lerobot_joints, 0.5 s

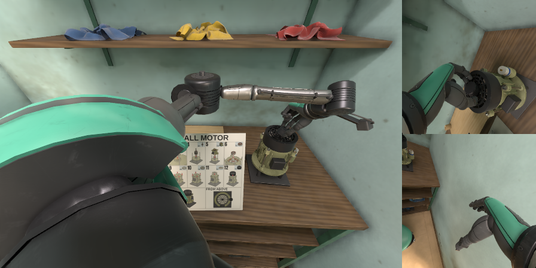R joints 114 105 -59 127 -72 100 -161, 259 -376 481, 0 0 -100, 99 14 0, 96, tips 15 -12 123, 21 106 124, 4 106 125, -13 107 122, -28 104 102. L joints 86 39 -85 88 45 -102 66, 558 261 247, -18 33 -93, -86 -50 -1, 47, tips 14 -16 124, 23 -77 125, 6 -77 125, -10 -40 66, -21 -39 59. Torso joints 414. Base. Head 57 39. Camera 50 71 585, 42 65 -63, 84 -55 -1
{"right_j1.pos": 113.6, "right_j2.pos": 105.0, "right_j3.pos": -59.0, "right_j4.pos": 126.7, "right_j5.pos": -71.9, "right_j6.pos": 99.9, "right_j7.pos": -161.3, "right_grip.pos": 100, "right_thumb_x.pos": 14.9, "right_thumb_y.pos": -12.1, "right_thumb_z.pos": 123.1, "right_index_x.pos": 21.1, "right_index_y.pos": 105.7, "right_index_z.pos": 124.2, "right_middle_x.pos": 3.9, "right_middle_y.pos": 106.3, "right_middle_z.pos": 125.3, "right_ring_x.pos": -12.5, "right_ring_y.pos": 106.7, "right_ring_z.pos": 121.6, "right_little_x.pos": -28.2, "right_little_y.pos": 104.4, "right_little_z.pos": 102.2, "left_j1.pos": 86.0, "left_j2.pos": 39.1, "left_j3.pos": -85.1, "left_j4.pos": 87.7, "left_j5.pos": 44.7, "left_j6.pos": -101.6, "left_j7.pos": 66.1, "left_grip.pos": 48, "left_thumb_x.pos": 14.3, "left_thumb_y.pos": -15.8, "left_thumb_z.pos": 124.0, "left_index_x.pos": 23.5, "left_index_y.pos": -77.5, "left_index_z.pos": 125.4, "left_middle_x.pos": 6.0, "left_middle_y.pos": -77.3, "left_middle_z.pos": 124.8, "left_ring_x.pos": -10.2, "left_ring_y.pos": -40.1, "left_ring_z.pos": 66.2, "left_little_x.pos": -21.2, "left_little_y.pos": -38.9, "left_little_z.pos": 59.3, "t1.pos": 414.3, "forward.pos": 0.0, "left.pos": 0.0, "turn_left.pos": 0.0, "pan.pos": 56.9, "tilt.pos": 39.0}

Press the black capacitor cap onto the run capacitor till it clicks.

{"right_j1.pos": 113.6, "right_j2.pos": 105.0, "right_j3.pos": -59.0, "right_j4.pos": 126.7, "right_j5.pos": -72.0, "right_j6.pos": 99.9, "right_j7.pos": -161.3, "right_grip.pos": 100, "right_thumb_x.pos": 14.9, "right_thumb_y.pos": -12.0, "right_thumb_z.pos": 123.1, "right_index_x.pos": 21.1, "right_index_y.pos": 105.6, "right_index_z.pos": 124.3, "right_middle_x.pos": 3.9, "right_middle_y.pos": 106.3, "right_middle_z.pos": 125.3, "right_ring_x.pos": -12.6, "right_ring_y.pos": 106.7, "right_ring_z.pos": 121.6, "right_little_x.pos": -28.2, "right_little_y.pos": 104.3, "right_little_z.pos": 102.2, "left_j1.pos": 86.0, "left_j2.pos": 39.1, "left_j3.pos": -85.2, "left_j4.pos": 87.6, "left_j5.pos": 44.6, "left_j6.pos": -101.6, "left_j7.pos": 66.1, "left_grip.pos": 35, "left_thumb_x.pos": 15.0, "left_thumb_y.pos": -22.3, "left_thumb_z.pos": 124.1, "left_index_x.pos": 23.5, "left_index_y.pos": -69.2, "left_index_z.pos": 125.4, "left_middle_x.pos": 6.0, "left_middle_y.pos": -70.8, "left_middle_z.pos": 124.8, "left_ring_x.pos": -10.3, "left_ring_y.pos": -40.1, "left_ring_z.pos": 65.6, "left_little_x.pos": -21.5, "left_little_y.pos": -38.8, "left_little_z.pos": 59.3, "t1.pos": 414.3, "forward.pos": 0.0, "left.pos": 0.0, "turn_left.pos": 0.0, "pan.pos": 56.8, "tilt.pos": 39.0}
